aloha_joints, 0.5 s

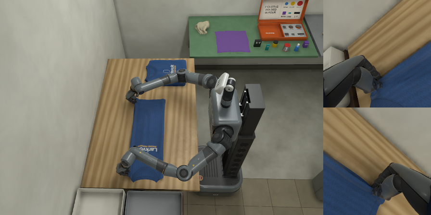R joints 53 47 -44 72 58 -76 28, 692 -286 34, -30 0 -95, 95 1 -30, 0, tips 16 37 124, 24 51 125, 6 51 125, -13 48 121. L joints 52 48 -44 73 58 -76 28, 688 294 32, -31 0 -95, -95 0 31, 0, tips 16 -35 124, 24 -51 125, 6 -51 125, -13 -48 121. Torso joints 578. Base. Camera 347 994 1758, 6 -58 -81, -100 -3 -5
[0.913, 0.836, -0.760, 1.273, 1.021, -1.331, 0.483, 0.00, 0.016, -0.035, 0.124, 0.024, -0.051, 0.125, 0.006, -0.051, 0.125, -0.013, -0.048, 0.121, 0.927, 0.823, -0.773, 1.265, 1.016, -1.326, 0.490, 0.00, 0.016, 0.037, 0.124, 0.024, 0.051, 0.125, 0.006, 0.051, 0.125, -0.013, 0.048, 0.121, 0.578, 0.000, 0.000, 0.000]

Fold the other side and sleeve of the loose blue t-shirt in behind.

[0.894, 0.871, -0.740, 1.344, 1.027, -1.361, 0.507, 0.00, 0.020, -0.068, 0.110, 0.022, -0.032, 0.116, 0.006, -0.041, 0.119, -0.013, -0.048, 0.121, 0.906, 0.859, -0.753, 1.340, 1.021, -1.355, 0.516, 0.00, 0.020, 0.068, 0.110, 0.022, 0.032, 0.116, 0.006, 0.041, 0.120, -0.012, 0.048, 0.121, 0.578, 0.000, 0.000, 0.000]
